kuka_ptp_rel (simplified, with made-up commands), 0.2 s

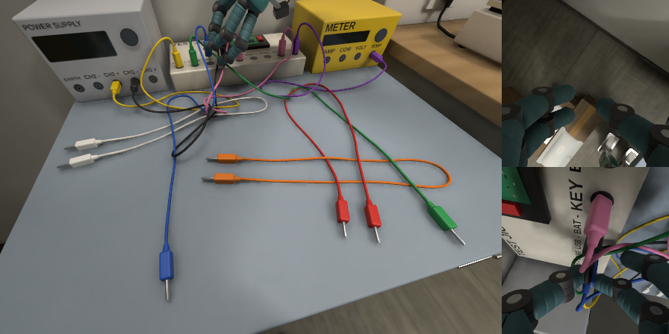R joints 76 40 -72 61 -62 50 10, 605 -56 81, 15 66 -74, -97 -6 -25, 16, tips 0 -7 144, 12 39 146, -12 14 147. L joints 111 88 -104 108 -92 83 -18, 449 424 239, 13 31 -94, 53 -82 -20, 18, tips 0 18 146, 12 -18 147, -12 -17 147. Torso joints 485. Base. Head -15 52. Camera 181 -19 234, 59 -15 -79, -25 -97 0

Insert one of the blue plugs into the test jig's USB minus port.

R: PTP_REL {A1 -0.26, A2 -0.42, A3 0.05, A4 -0.64, A5 0.03, A6 -0.04, A7 -0.48}
R: GRIP(1.0)
L: PTP_REL {A1 -0.02, A2 -0.05, A3 0.00, A4 -0.09, A5 0.01, A6 -0.02, A7 -0.04}
L: GRIP(18.2)
